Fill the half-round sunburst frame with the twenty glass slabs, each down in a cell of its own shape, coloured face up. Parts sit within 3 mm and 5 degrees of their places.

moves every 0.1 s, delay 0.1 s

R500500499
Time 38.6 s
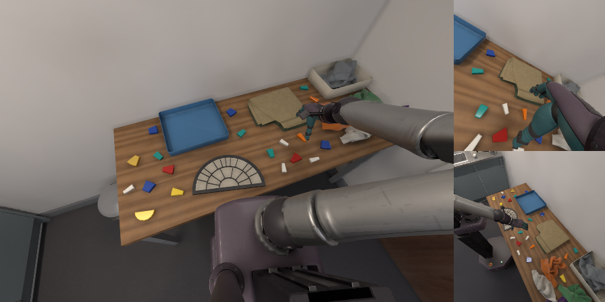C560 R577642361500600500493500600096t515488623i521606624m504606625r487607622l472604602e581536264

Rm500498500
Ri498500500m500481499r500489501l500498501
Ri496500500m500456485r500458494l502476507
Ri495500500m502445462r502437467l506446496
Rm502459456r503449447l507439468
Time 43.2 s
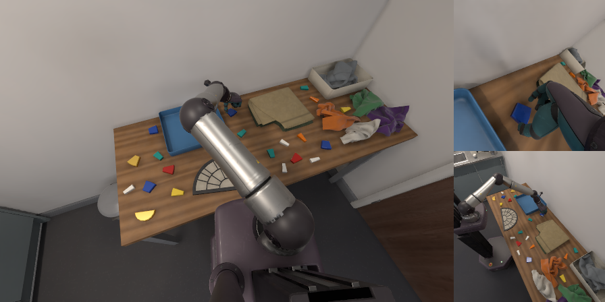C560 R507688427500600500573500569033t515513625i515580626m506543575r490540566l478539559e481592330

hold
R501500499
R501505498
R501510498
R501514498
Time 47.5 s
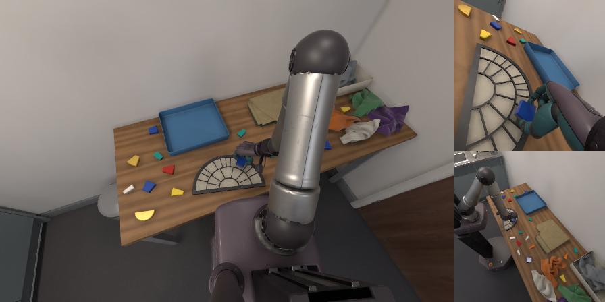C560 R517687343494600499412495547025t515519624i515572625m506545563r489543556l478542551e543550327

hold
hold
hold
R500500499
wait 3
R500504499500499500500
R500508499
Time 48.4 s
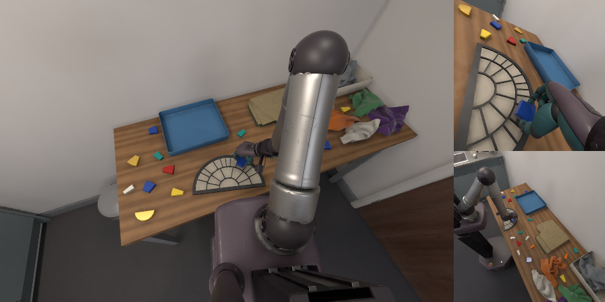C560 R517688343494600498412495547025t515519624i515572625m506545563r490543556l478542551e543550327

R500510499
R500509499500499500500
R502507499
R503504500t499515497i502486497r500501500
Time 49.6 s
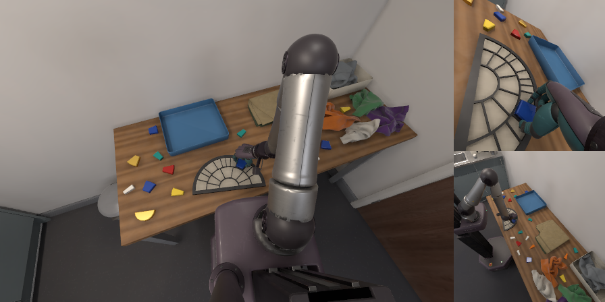C560 R518692343500600500411500546027t515518624i514574625m506545563r490543556l478542551e541553330

Rt500495500i500506500m500499505r500498503l501498503
Rt500497500i500504500m500499506r500499503l500499503
Rm500500506r500498506l500499504
Rm500500506r500499504l500499502
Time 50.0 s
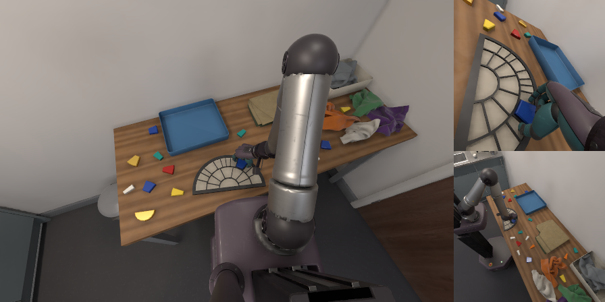C560 R518692343500600500411500546034t515513624i514580625m506544568r490542559l478541554e541553330

Rm500500505r500500502l501498504
Rm500499504r500500502
Rr500500502l501500504
Rm500500501r500500502l501500502
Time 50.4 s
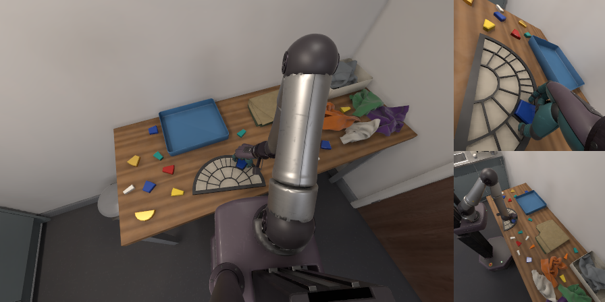C560 R518692343500600500411500546034t514513624i514580625m506543574r490541563l478539558e541553330

Rr500500502
hold
R500498499
R500492499r500499501
R503484501500502500500
R514478507500508500500
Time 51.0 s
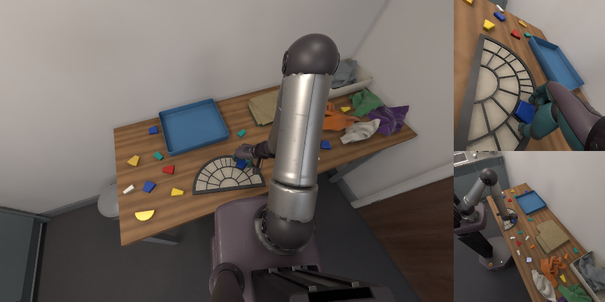C560 R518692343500600500411500546034t514513624i514580625m506544574r490541565l479539559e540553330

R528475514500516500500t501498500i501502500
R545478522500526500500
R559483528500534500500t500499500
R567491529500539500500
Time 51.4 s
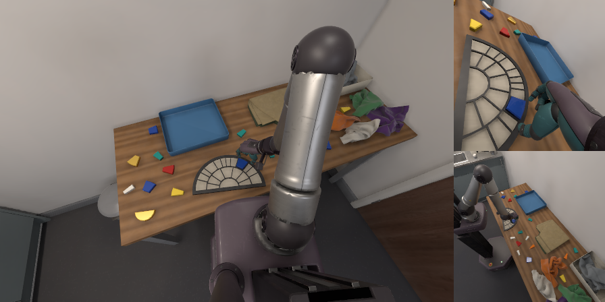C560 R524685347500600500418500557036t515512624i515581625m506544574r490540566l479539559e543546323

R569498526500540500500
R563506521501537500500
R554511516501531500500
R541514511501524499500
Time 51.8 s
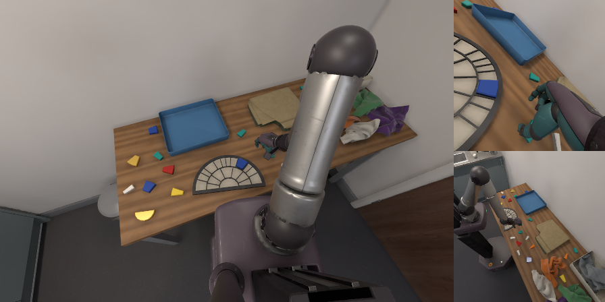C560 R545683356499600499448500586036t515512624i515582625m506544574r490540566l479539559e549546322

R528513507500516499500
R517510503500510499500
R508505501
hold
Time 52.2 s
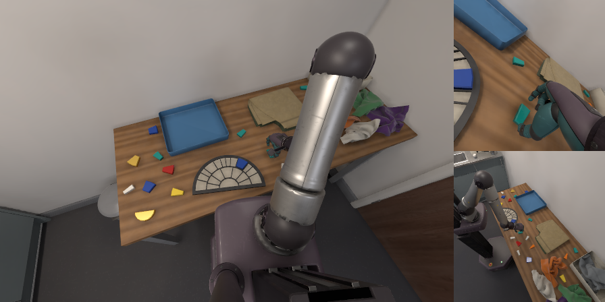C560 R555688359500600500468500595036t515512624i515582625m506544574r490540566l479539559e552550325

hold
hold
R500505499
R500510499
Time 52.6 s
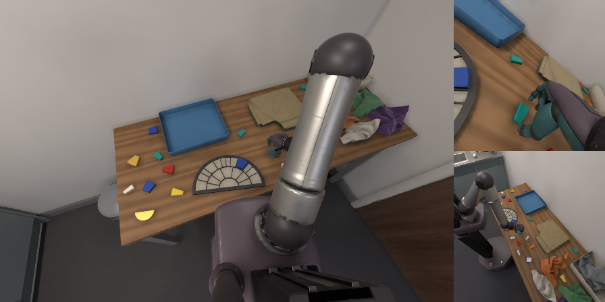C560 R556688359500600500470500595036t515512624i515582625m506544574r490540566l479539559e552550326

R500514499
R500515499t500502500i499499500
R500513499t500506500i500495500m500500499r500500499
R500509499t500505500m500499500r500501500
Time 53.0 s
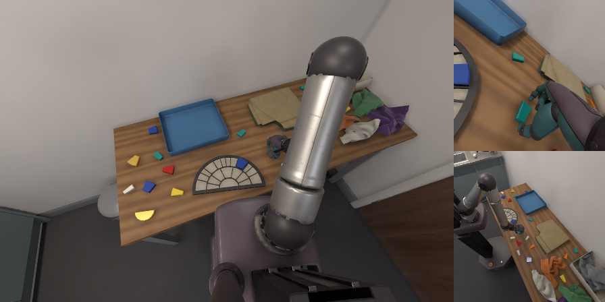C560 R556692359500600500470500595036t515512624i515582625m506544574r490540566l479539559e553554329

R500505499t500505500i500495500m500500501r500500501e497506506
Rt500499500i500495500m500500501r500500501
R500501499i500499500
Rt500504500i500495500m500500499r500500499
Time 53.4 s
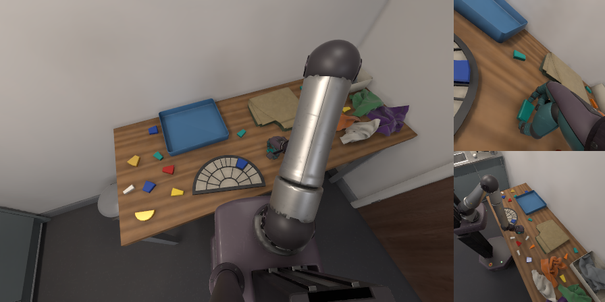C560 R556694359500600500470500595029t515516624i515577625m506543575r490540566l479539559e553556331

Rt501511499i501490499m500500497r500500497l500500498
Rt501515498i501486498
R500499499m500500497r500500497l501500497
R500497499t501516498i502485497m500500497r500500497
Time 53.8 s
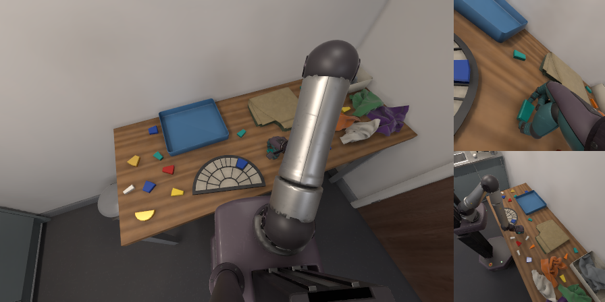C560 R556694359500600500470500595027t515517624i515575626m506543572r490540564l479539558e552556331

R500491499m500500497r500500497l501501497
R498485499m500500497r500500497
R488477498500503501500m500500497r500500497l500500498
R475471497499506501500m500500497r500501497l500500498
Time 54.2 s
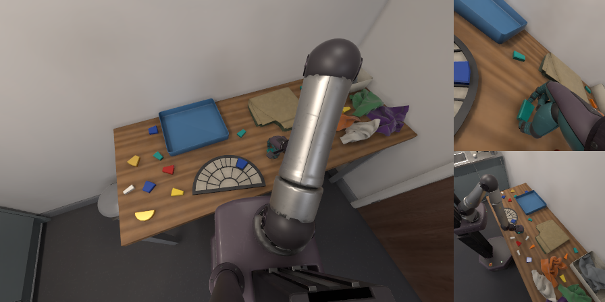C560 R556692359500600500470500595026t515518625i516575626m506543569r490540561l479540555e552555329

R456472495499510502500
R441476491498513503500m500500497r500501498l500501498
R431485486498514503500
R428492482498515503500
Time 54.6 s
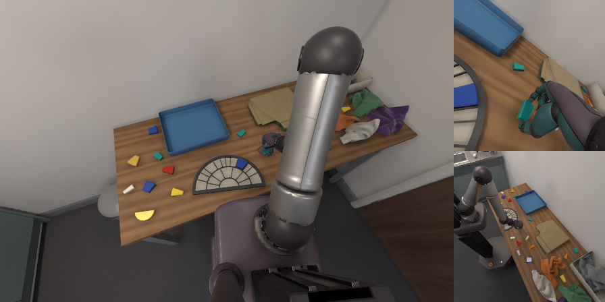C560 R545684358498600499478501598026t515518625i516575626m506544565r490541558l479540552e543546323

R430500479498515503500m500501499r499501499l500501499
R435506477498514503500
R444510477498513503500e436509492
R454512479499511502500r500502499l500501500e444512493
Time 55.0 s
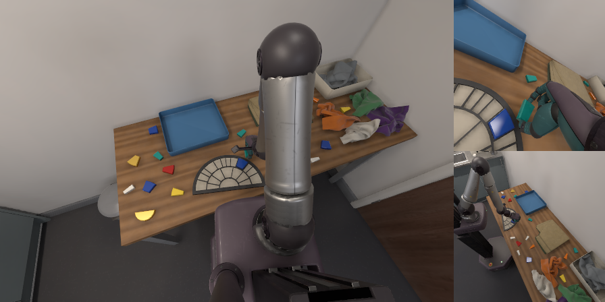C560 R523683353494600497494502600027t515518625i516575626m506544563r490542556l478541551e523544320

R466511483499508502500e457512495
R478509488500505501500e471510497
R488506493500503501500
hold
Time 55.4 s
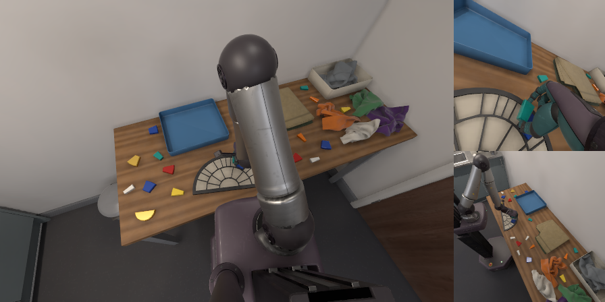C560 R510687347492600497504504600027t515518625i516575626m506544563r490543556l478542551e508547318

hold
hold
hold
R501504499500501500500
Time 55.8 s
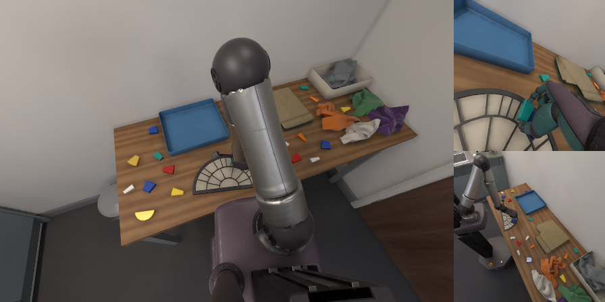C560 R508688346491600497505503600027t515518625i516575626m506544563r490543556l478542551e506548318

R502508499500502500500
R501511499
R502510499
R503507500500501500500
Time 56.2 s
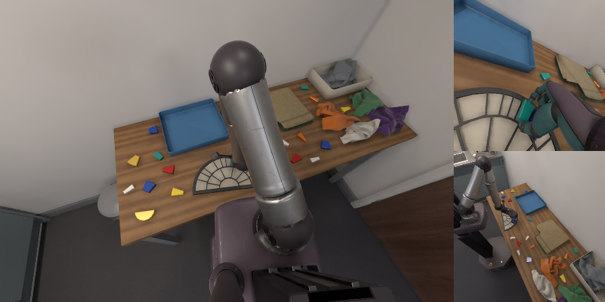C560 R509690346492600497507504600027t515518625i516575626m506544563r490543556l478542551e505550320

R504503501
R502502501502501496500
R500502499503500492500
R499502498503500491500
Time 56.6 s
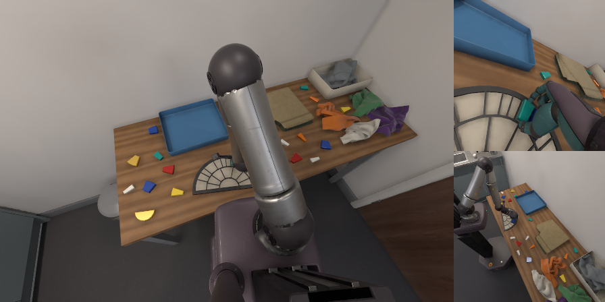C560 R509692347493600498508503600027t515517625i516575626m506544563r490543556l478542551e504552321

R499501498t501512498i500489498
Rt500504500i500496500
Rt500499500i500501500
Rt500497500i501503500
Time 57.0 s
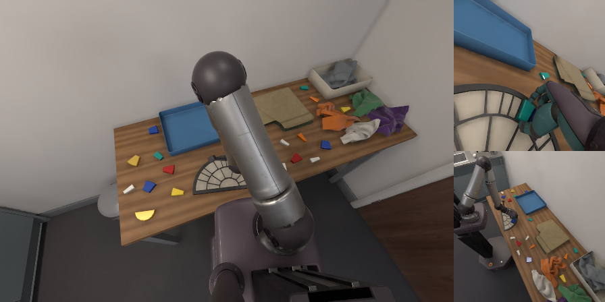C560 R509692347500600500508500600028t515516625i515575626m506544563r490543556l478542551e497554318

Rt500495500i500505500
Rt500495500i500507500m500499505r500498504l501498503
Ri499507500m500500506r500499503l500499503
Rt500499500i499506500m500500506r500498507l500499504
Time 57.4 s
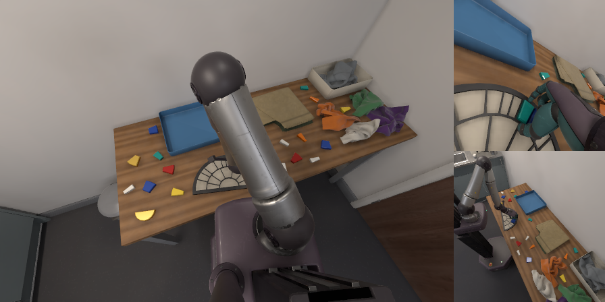C560 R509692347500600500508500600035t515511625i515580626m506544566r490542558l478541553e496554318

Rm500500506r500499504l500499502
Rt500501500i500501500m500499505r500500504l501498504
Ri500498500r500500502
Rr500500502l501499503
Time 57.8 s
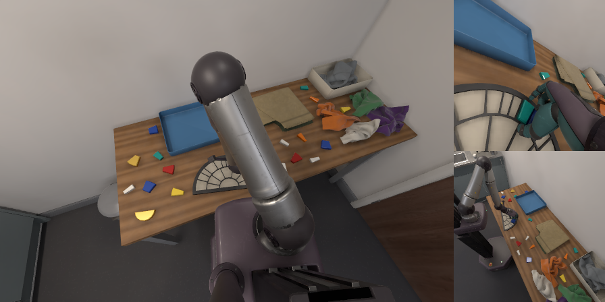C560 R509692347500600500508500600038t515511625i515584626m506543573r490541563l478539557e496554318

Rt500502499i500498500r500500502
Rr500500502
Rt501503500i501496500r500499501
R501498500t500499500i500499500l500501501
R501490499
R505481500
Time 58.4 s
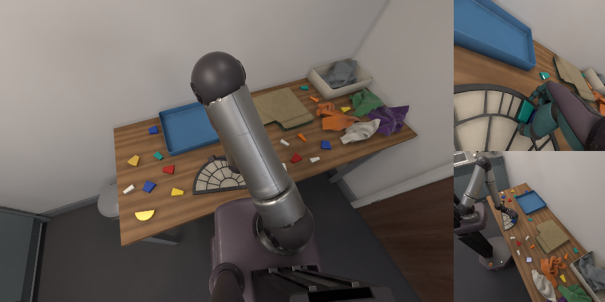C560 R509692347500600500508500600034t515513624i515582626m506543574r490540566l479539559e496554318

R519472504
R537468510
R558471516500499500500
R574477520
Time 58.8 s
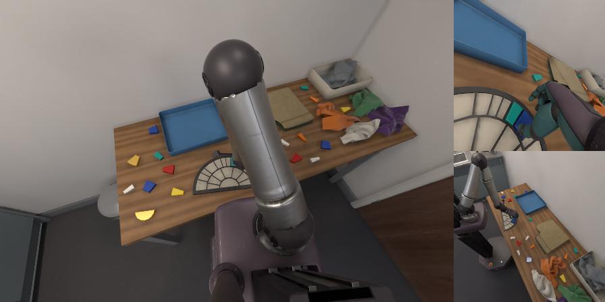C560 R515684349500600500508500600036t515512624i515582626m506543574r490540566l479539560e503547314

R585485521
R590491520
R592496519500499500500
R594498518e578503505
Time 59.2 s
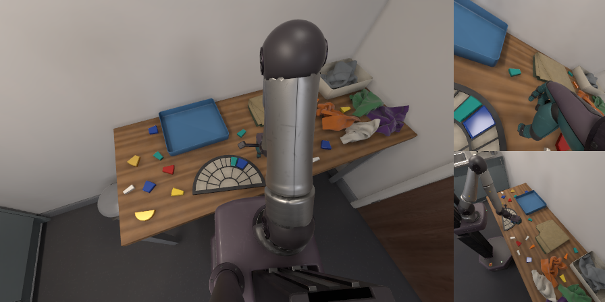C560 R540679356500600500507500600036t515512624i515582626m506543574r490540566l479539560e526542317

R595499517e575506500
R595499516501499500500e572508495
R595499515e570511491
R595499514e566513489
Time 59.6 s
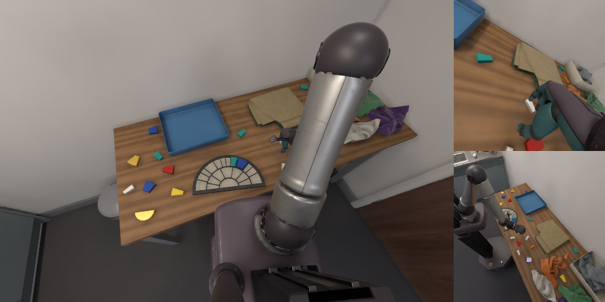C560 R569679362500600500506500600036t515512624i515582626m506543574r490540566l479539560e550543318

R595499514500499500500e560516489
R594500513
R592503513500499499500
R589507512500499499500
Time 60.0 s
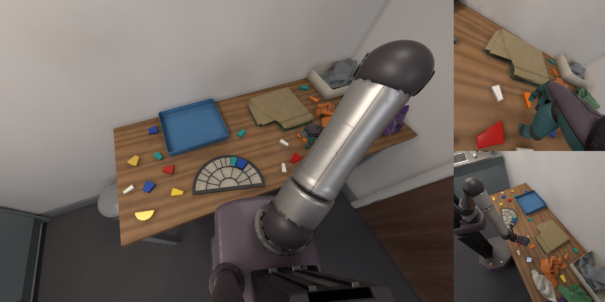C560 R598679367499600500505500600036t515512624i515582626m506543574r490540566l479539560e569548315

R578513510
R565518509
R547521506
R532520504
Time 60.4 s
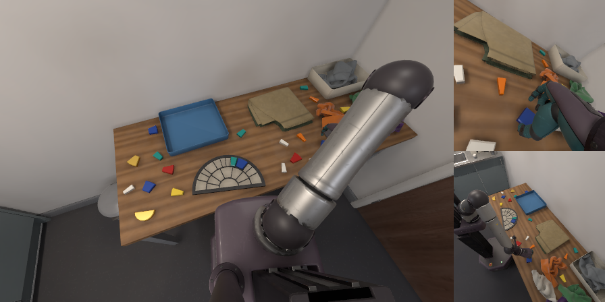C560 R622684370499600500504500600036t515512624i515582626m506543574r490540566l479539560e580558317

R517514501
hold
hold
hold
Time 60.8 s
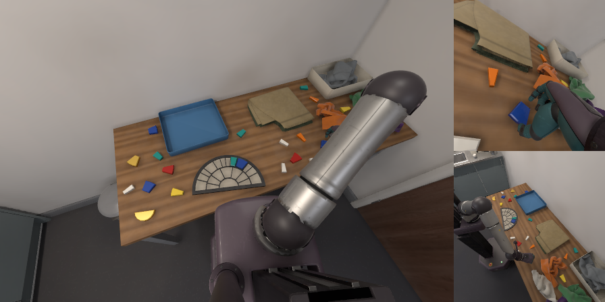C560 R628688371500600500504500600036t515512624i515582626m506543574r490540566l479539560e585565320

hold
hold
hold
R498499499
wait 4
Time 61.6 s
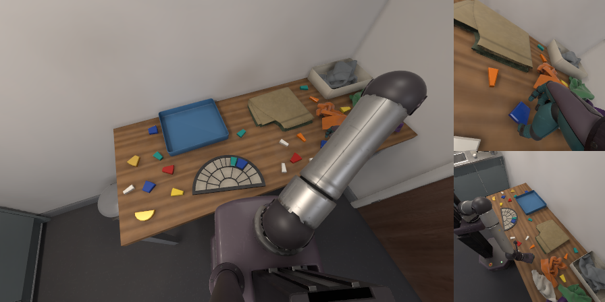C560 R628688371500600500504500600036t515512624i515582626m506543574r490540566l479539560e585565320

R499504500
R499509500500499500500
R499514500
R499515499t500501500i500499500
R500512499t501506500i501495500r500500499l500500499
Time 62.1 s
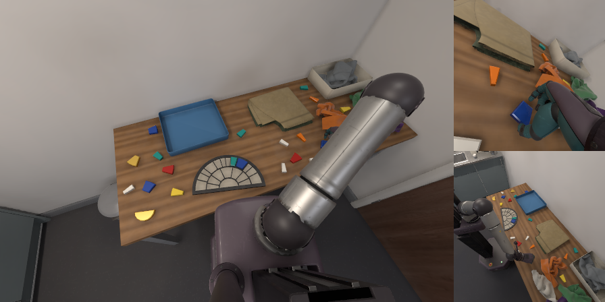C560 R628691371500600500503500600036t515512624i515582626m506543574r490540566l479539560e586567320

R500508499t500505500i500495500r500500501l500499500
Rt500505500i500495500r500500501
R499502499t500504500i500495500
Rt500499500i500498500
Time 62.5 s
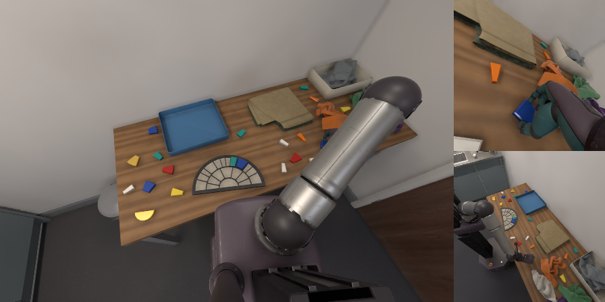C560 R628694371500600500503500600028t515516624i515576626m506543574r490540567l478538560e588569321

R499500499t500504500i500495499r500500499l500501499
Rt500510499i501489498m500500497r500500497l501501498
Rt501515498i502485497l501501497
R499498499m500500497r500500497
R499496499t501515497i502485497m500500497r500500497l501500497
R499490499m500500497r500500497
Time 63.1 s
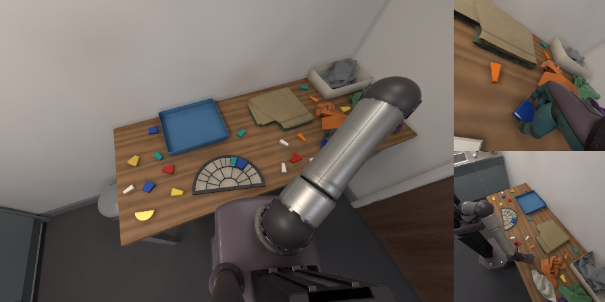C560 R628694371500600500503500600027t515517624i515575625m506543571r490540563l479540557e588569321

R497482498500499500500m500500497r500500497l500500498
R489472494500493499500m500500497r500500497l500500498e490478491
R477464489500485499500
R459464481501474499500m500500497r500501497l500501498
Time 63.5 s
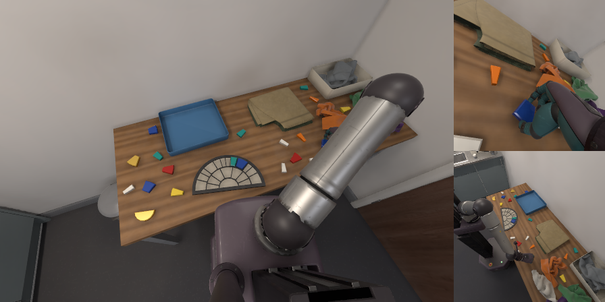C560 R627690371500600500502500600026t515518624i516575625m506543567r490540560l479540554e586566320

R445470474501465499500
R434480469501458500500
R428489467501455500500m500501499r499501499l500501499
R425495466501453500500e488484493
